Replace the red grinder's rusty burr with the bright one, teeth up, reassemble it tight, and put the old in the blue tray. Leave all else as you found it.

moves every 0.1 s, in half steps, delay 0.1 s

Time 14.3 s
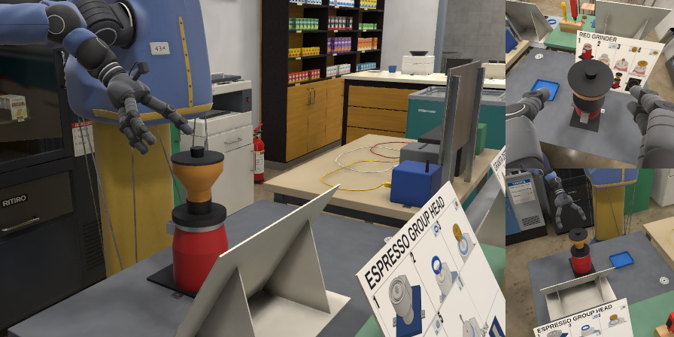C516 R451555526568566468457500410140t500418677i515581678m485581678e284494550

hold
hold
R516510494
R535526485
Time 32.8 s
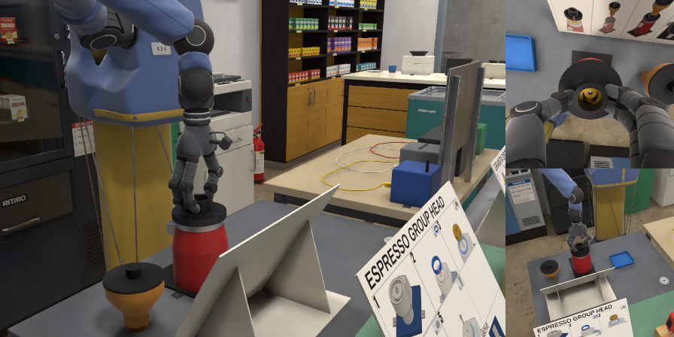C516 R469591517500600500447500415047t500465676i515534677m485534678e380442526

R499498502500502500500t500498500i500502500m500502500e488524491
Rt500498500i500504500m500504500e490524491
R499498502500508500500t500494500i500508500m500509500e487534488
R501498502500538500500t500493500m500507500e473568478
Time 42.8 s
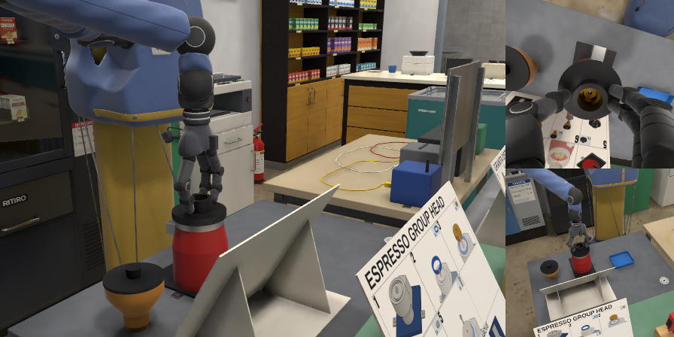C516 R469591516500600500548500587066t500455677i515543678m485543678e368470518

R499496504500592500500e499516498
R501498504499592502500
R501498504499594502500
R501498504498594499500e494516498
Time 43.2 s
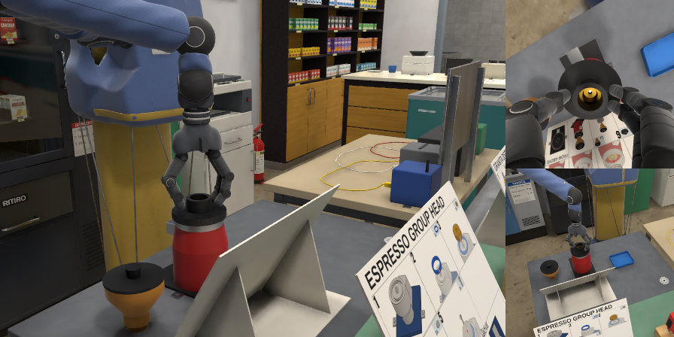C516 R469591516499600500597500526066t500455677i515543678m485543678e367474518

R499496504498592499500
R499496504500592500500
R499498502500594500500e501516498
R501498502500592500500
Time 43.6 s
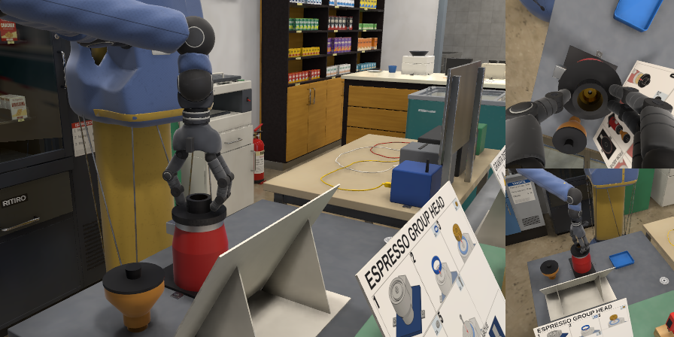C516 R469591516500600500590500457066t500455677i515543678m485543678e366477517

R501496504500564500500
R499498504500528500500
hold
hold
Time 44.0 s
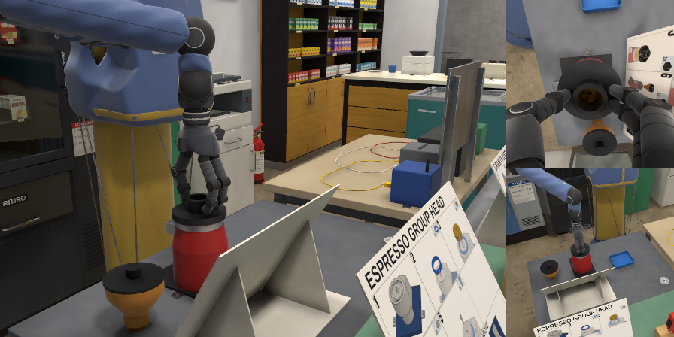C516 R469591516500600500574500432066t500455677i515543678m485543678e365478517

R499494502500498500500t500502500i500499500m500498500e506490502
Rt500505500i500495500m500495500e503480503
Rt500505500
R501496504t500505500i500495500m500495500e506486502
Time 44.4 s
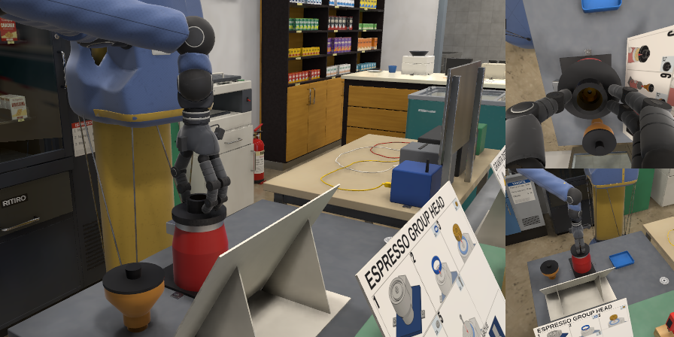C516 R469591516500600500574500433058t500459677i515540678m485540678e366475518

Rt500505500i500495500m500495500
Rt500501500i500495500m500495500
Ri500495500m500495500
R499496502t500501500i500500501m500499500
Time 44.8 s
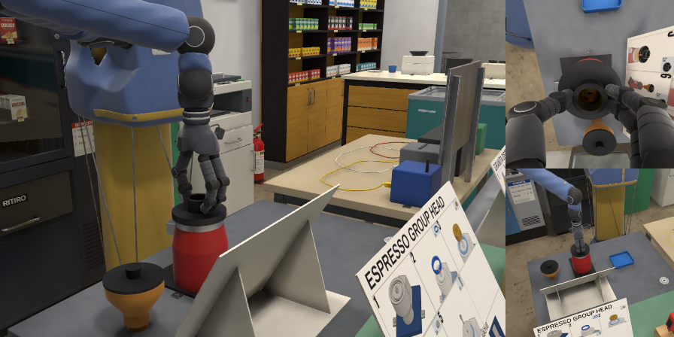C516 R469591516500600500574500433052t500460677i515535678m485535678e366473518

Rt500519495i500488497m500488497
R499498504500494500500t500535487i500475492m500476492
R499498504500462500500t500546479i500465487m500466487
R501496502500426500500e502492501
R501494502500408500500i500465487m500465488
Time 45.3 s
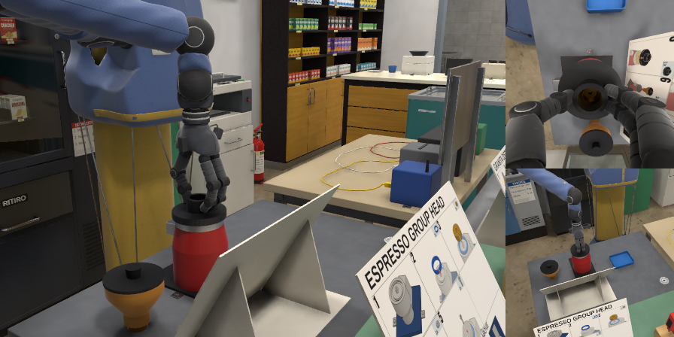C516 R469591516500600501582500442047t500464676i515534678m485533677e366473518

R501494502500406500500e506486502
R501494502500406500500
R501494502500406500500e508486502
R501494502500406500500
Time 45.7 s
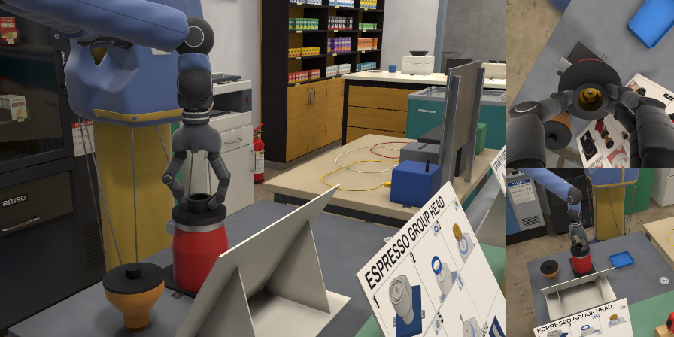C516 R469591516500600501598500518047t500464676i515534678m485533677e367469519

R501494502500408500500e506488502
R501496502500412500500
R501496502498414499500
R501494504500410500500
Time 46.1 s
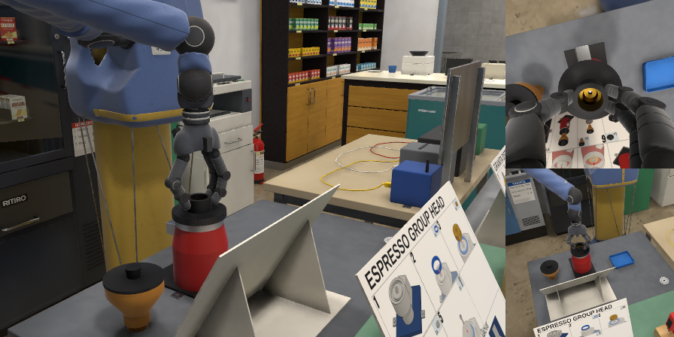C516 R469591516500600501571500571047t500464676i515534678m485533677e368467519

R501496504500406500500
R501496504500404500500
R501494504500402500500e506488502
R499496504500402500500
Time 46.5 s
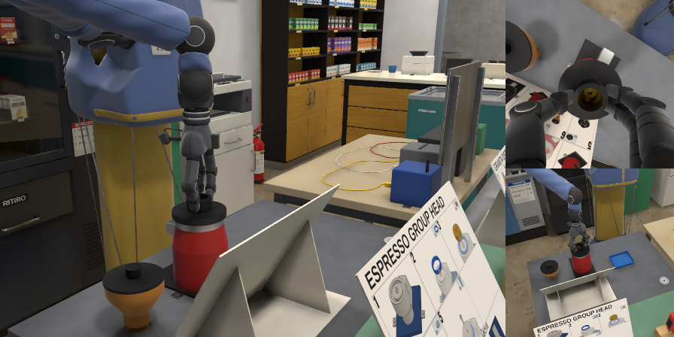C516 R469591516500600500499500600047t500464675i515534678m485533677e369464519

R499496504500402500500e505482503
R499496504500402500500
R499496504500404500500
R499496504501404498500e505484503
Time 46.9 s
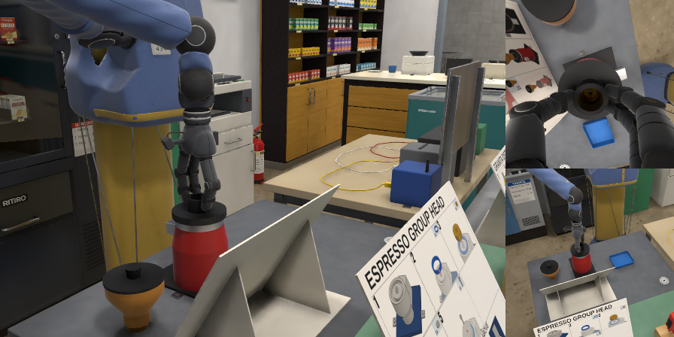C516 R469591516500600500438500579047t500464675i515534678m485533678e371461520

R499496504501402498500
R499496504500402500500
R499496502500402500500e509482505
R499496502500404500500
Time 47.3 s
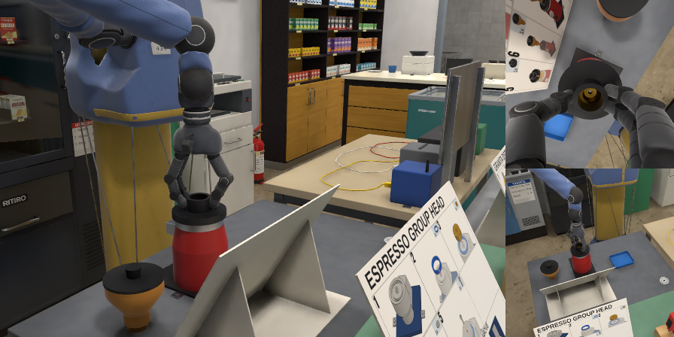C516 R469591516500600500400500508047t500464675i515534678m485534678e373455521

R499496502500404500500
R498496501501402498500e507482506
R498496501501402498500
R498496501500410500500
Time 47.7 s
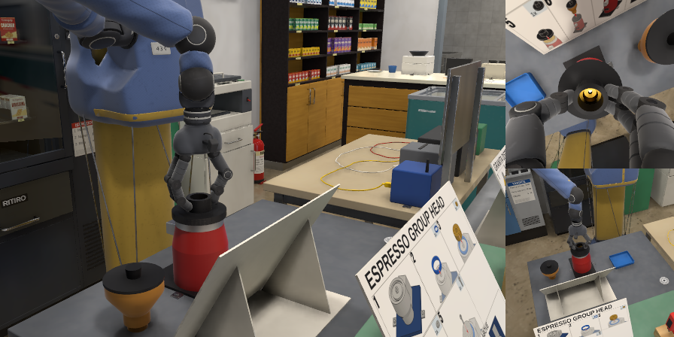C516 R469591516500600500421500438047t500464675i515534678m485533678e375451523

R499496502500444500500
hold
hold
hold
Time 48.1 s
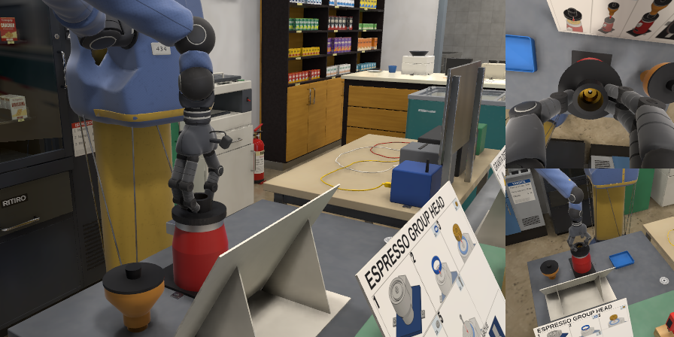C516 R469591516499600500447500415047t500464675i515534678m485533678e376449523

R499496502500500500500t500523493i500481495m500482495
Rt500501500i500499500m500499500e491516494
Rt500499500i500501500m500501500e486528490
R499496502t500498500i500503500m500502500
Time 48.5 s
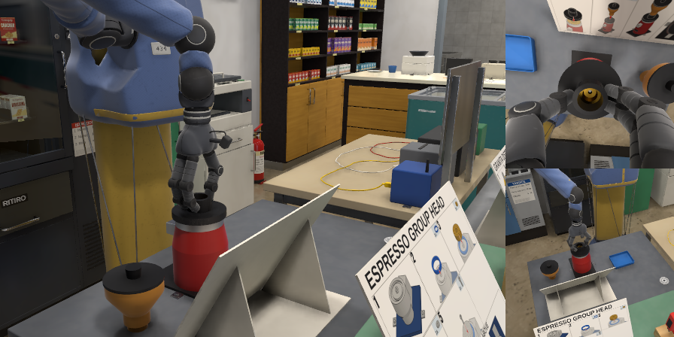C516 R469590516499600500447500415051t500462676i515535678m485535678e374452522

Rt500498500i500503500m500503500e489524493
R501496502500506500500t500494500i500508500m500509500e486536490
R499498502500538500500t500493500m500509500e484542490
R499498502500570500500t500495500m500506500
